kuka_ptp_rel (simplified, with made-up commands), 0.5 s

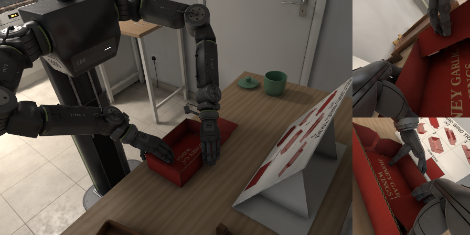R joints 87 43 -126 118 11 -42 90, 468 -98 52, 13 7 -99, 85 50 15, 81, tips 13 -9 103, 18 89 104, 4 90 105, -11 94 101, -24 88 86. L joints 82 24 -124 77 41 0 50, 579 21 24, 14 -22 -97, -56 79 -26, 81, tips 13 11 103, 17 -80 106, 3 -90 105, -11 -90 102, -23 -87 86. Torso joints 797. Base. Camera 956 -491 682, -55 57 -61, 77 63 -10

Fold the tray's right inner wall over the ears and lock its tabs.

R: PTP_REL {A1 -0.10, A2 2.16, A3 -0.06, A4 -2.67, A5 2.43, A6 9.64, A7 -9.59}
R: SET_thumb({thumb_x 0.0, thumb_y -1.0, thumb_z 0.1})
R: SET_ring({ring_x 0.1, ring_y -3.0, ring_z 0.2})
L: PTP_REL {A1 -0.23, A2 -0.08, A3 0.07, A4 -0.25, A5 -0.08, A6 0.10, A7 -0.05}
L: GRIP(68.8)
L: SET_index({index_x 0.8, index_y -1.7, index_z 0.3})
SET_torso({t1 1.4})
